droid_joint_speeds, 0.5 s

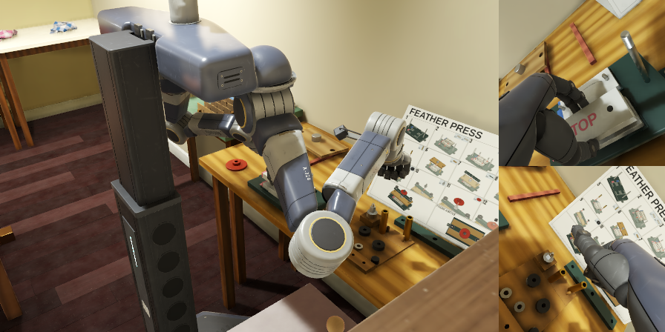R joints 101 61 -89 123 70 -69 -7, 374 -297 202, 0 0 -100, 91 42 0, 0, tips 65 96 80, 22 51 74, 5 51 78, -12 48 73, -29 46 64. L joints 58 26 -125 119 -15 -91 71, 325 42 78, 1 0 -100, -100 -1 -1, 41, tips 15 -18 124, 24 -74 125, 7 -74 125, -10 -43 56, -22 -42 51. Torso joints 645. Base. Camera -395 -868 807, 48 72 -51, 82 -57 -3

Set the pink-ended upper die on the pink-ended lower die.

[0.00, 0.00, 0.00, 0.00, 0.00, 0.00, 0.00, 1.00, 0.000, 0.000, 0.000, 0.000, 0.000, 0.000, 0.000, 0.000, 0.000, 0.000, 0.000, 0.000, 0.000, 0.000, 0.000, 0.02, 0.03, -0.06, -0.03, -0.02, 0.05, 0.07, 0.72, 0.000, 0.000, 0.000, 0.000, 0.000, 0.000, 0.000, 0.000, 0.000, 0.000, 0.000, 0.000, 0.000, 0.000, 0.000, 0.000, 0.000, 0.000, 0.000]
